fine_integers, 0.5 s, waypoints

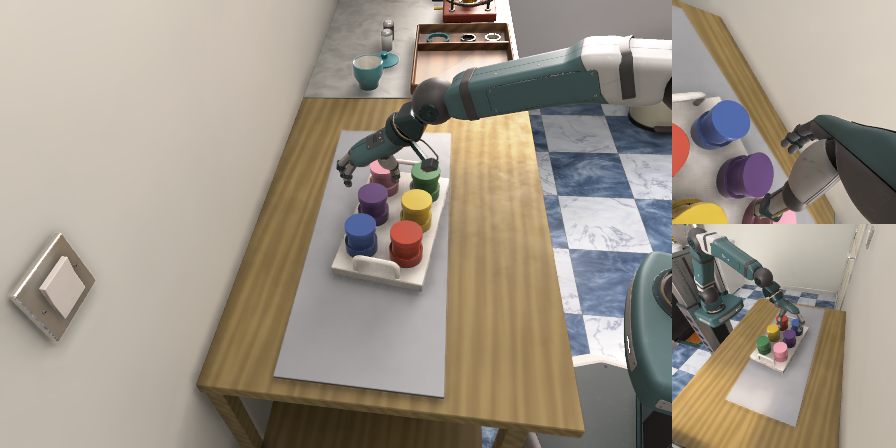R 673 -22 144, 9 -26 -96, 95 31 0, 78, tips 15 0 125, 22 93 126, 4 93 126. Base. Camera 400 683 806, 32 -62 -72, -92 -37 -10
67252,-2219,14355,17101,23492,-2355,7806,1487,7,12461,2167,9324,12567,426,9303,12558,0,0,0

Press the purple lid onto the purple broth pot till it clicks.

62053,-2148,19955,17103,23542,-2395,7757,1478,-92,12471,2162,9330,12563,385,9334,12552,-4,0,12
